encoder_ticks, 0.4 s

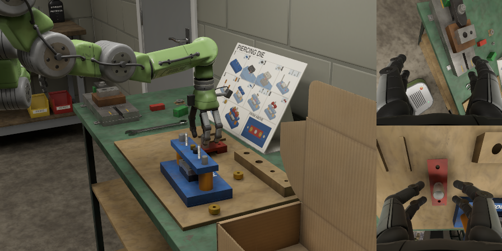R joints -18 27 35 29 143 112 -109, 604 -32 70, -1 -1 -100, 1 -100 1, 56, tips 18 -36 147, 18 36 147, -18 36 147, -18 -36 146. L joints 71 -6 10 126 150 137 -132, 287 522 166, 44 21 -87, 86 -38 34, 126, tips 18 74 147, 18 -74 147, -18 -74 147, -18 74 147. Torso joints 813. Base. Camera 14 -1324 616, 36 87 -34, 92 -40 -4
1847,2359,2444,2380,3676,3321,802,56,18,-36,147,18,36,147,-18,36,147,-18,-36,146,2856,1978,2161,3487,3755,3604,546,126,18,74,147,18,-74,147,-18,-74,147,-18,74,147,813,0,0,2048

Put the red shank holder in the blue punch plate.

1848,2370,2404,2381,3707,3272,820,57,18,-36,147,18,36,147,-18,36,147,-18,-36,146,2856,1978,2161,3486,3755,3604,546,126,18,74,147,18,-74,147,-18,-74,147,-18,74,147,813,0,0,2048
